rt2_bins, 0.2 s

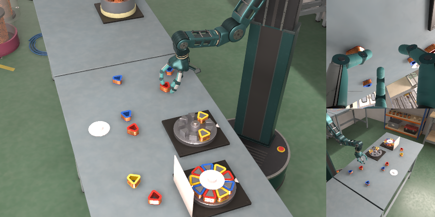R 465 -295 71, 38 -23 -90, 88 -22 43, 55, tips 0 -29 153, 43 25 154, -25 15 153. Base. Camera 1854 440 1296, -66 -36 -66, -49 87 0

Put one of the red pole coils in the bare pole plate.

0 106 104 124 136 140 155 161 128 128 128 128 128 128 128 128 128 128 128 128
